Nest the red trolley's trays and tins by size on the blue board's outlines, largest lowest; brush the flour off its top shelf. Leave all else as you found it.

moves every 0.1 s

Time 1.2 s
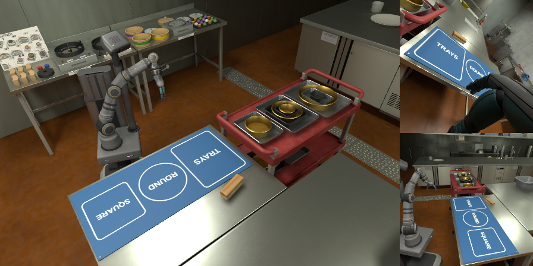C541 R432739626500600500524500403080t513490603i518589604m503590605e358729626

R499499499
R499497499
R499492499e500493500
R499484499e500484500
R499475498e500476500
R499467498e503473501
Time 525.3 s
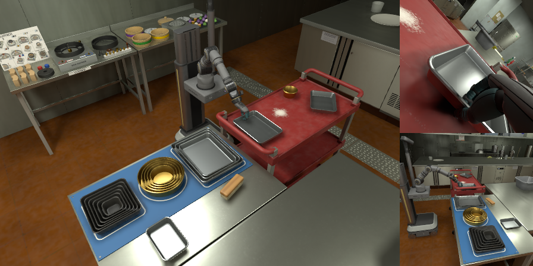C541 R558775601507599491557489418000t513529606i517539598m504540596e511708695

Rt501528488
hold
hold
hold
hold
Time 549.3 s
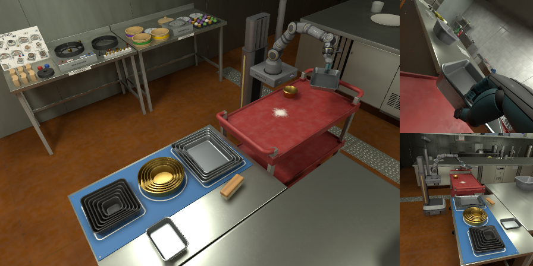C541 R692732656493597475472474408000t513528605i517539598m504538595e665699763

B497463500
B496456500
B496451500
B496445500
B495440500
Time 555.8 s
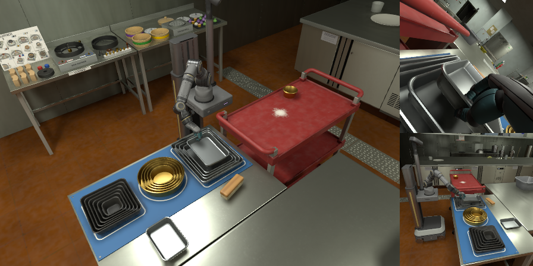C541 R487777557514597482564477427000t513529604i517539599m504538595e483708652

R500527500501500500500
R500521500503500502500
R501517499506500505500
R502512499509500509500
R502510498512500512500
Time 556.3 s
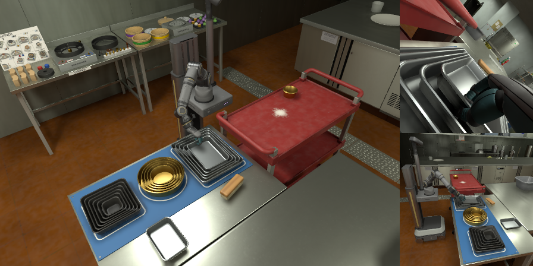C541 R487784557511599487565483426000t513529604i517539599m504538595e484711649

R502509498512500512500
R502509498511500511500
R501507499508500508500
Ri500490494
Rt502523490
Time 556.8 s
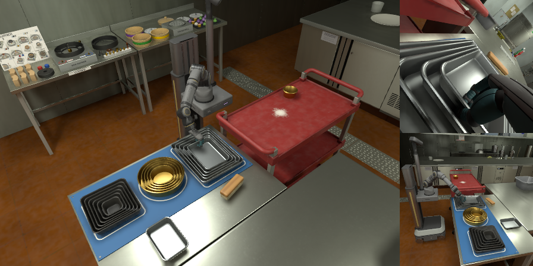C541 R487786557499600499566500425000t514530604i517540599m504540595e488714645

hold
Ri500488493
Rt501523491
R500502500t501517494i500491495m501493496
Rt500506498i500497498m500497498
Rt500499500i500501500m500501500
R500501500t500499500
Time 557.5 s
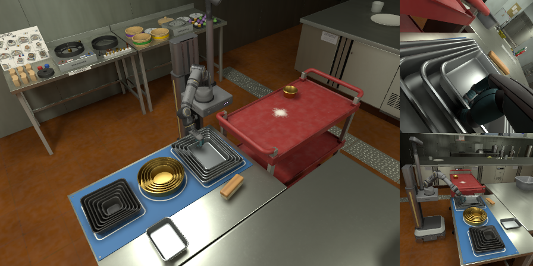C541 R487787557499600500566501425000t514528604i517541599m503540595e488714645

R500498500t500498500i500502501m500502501
R500489500t500498500i500502501m500503501
R500479500t500495500i501504501m500505501
R500468501i501504501m500503501
R500459501500501500500t500496500m500501501
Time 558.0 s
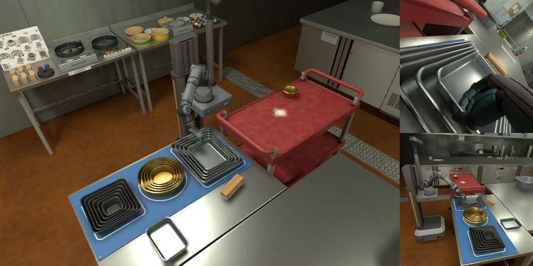C541 R487783557498600501566502425008t514524604i517545600m503544596e488713646

R499447503500503499500i500499500m500499500
R498436505500505499500t500498500i500501501m500503503
R497427507500506499500t499499500i500506503m500508506
R497425507500507499500i500509504m500510507
R497432507500506499500i500509503m500509505
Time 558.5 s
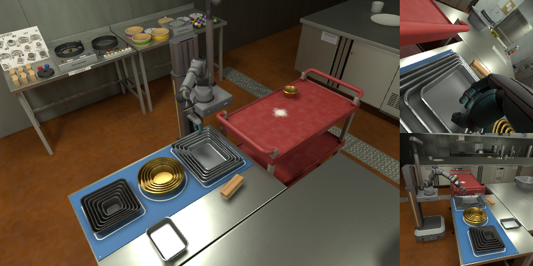C541 R486757559499600501561501421018t514522604i517553604m503552603e490707651

R498445506500505499500i500506502m500506503
R499464504500504499500m500504502
R500480502
Ri500501500
Rm500501500
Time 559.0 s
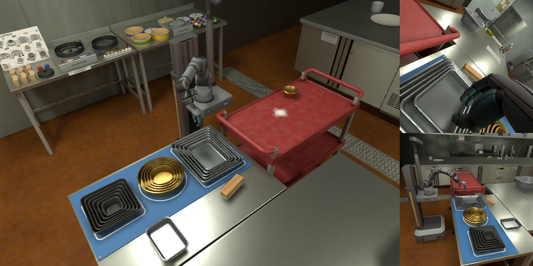C541 R486746560500600500558500418023t513521604i517557605m503557605e490705654

hold
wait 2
B499504500
R500500500 B498511500
B497520500
B495528500
